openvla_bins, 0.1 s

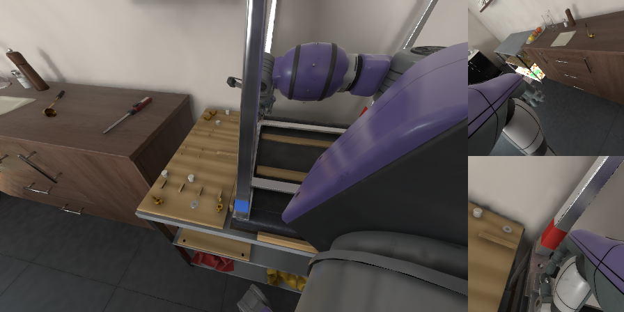R 93 -138 594, -3 70 72, 45 -63 63, 8, tips 17 31 106, 18 62 109, 7 45 64, -10 43 57. L -498 99 -176, 0 71 71, 77 46 -46, 96, tips 15 12 123, 21 -106 124, 4 -106 125, -13 -107 122. Base. Head -50 45. Camera 411, 0 -71 -71

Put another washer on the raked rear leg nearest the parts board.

128 129 129 128 128 128 0 128 128 128 128 128 128 128 128 128 128 128 128 128 128 128 128 128 128 255 128 128 128 128 128 128 128 128 128 128 128 128 128 128 128 128 128
